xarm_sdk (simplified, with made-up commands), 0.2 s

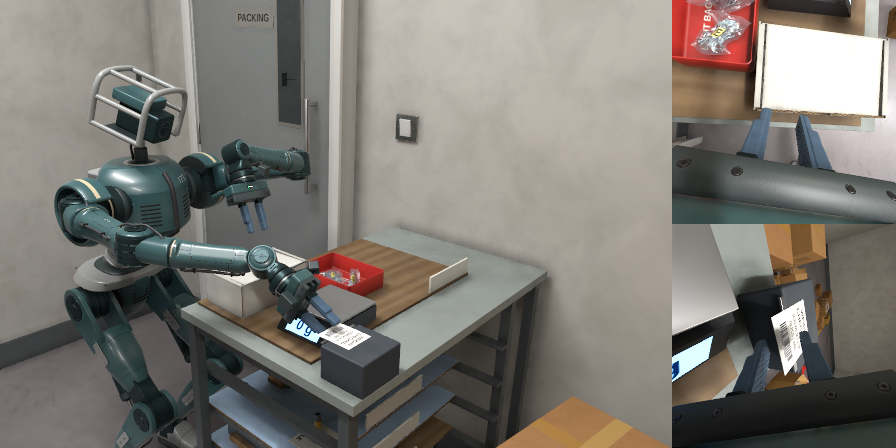R 815 -188 80, 89 -7 -46, 46 -3 89, 36. L 435 33 158, 45 -15 -88, -30 -95 0, 30. Base. Camera 1394 -1063 664, -51 79 -32, 84 55 2
right.set_servo_cartesian([815.4, -187.7, 79.8, 117.3, 0.1, 85.7])
right.set_gripper_position(279)
left.set_servo_cartesian([434.9, 33.0, 158.1, 179.7, -28.3, -17.2])
left.set_gripper_position(232)
base.move(0.0, 0.0, 0.0)

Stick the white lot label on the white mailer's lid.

right.set_servo_cartesian([815.6, -187.6, 79.7, 117.3, 0.2, 85.2])
right.set_gripper_position(1)
left.set_servo_cartesian([435.0, 33.2, 157.8, 179.7, -28.3, -17.2])
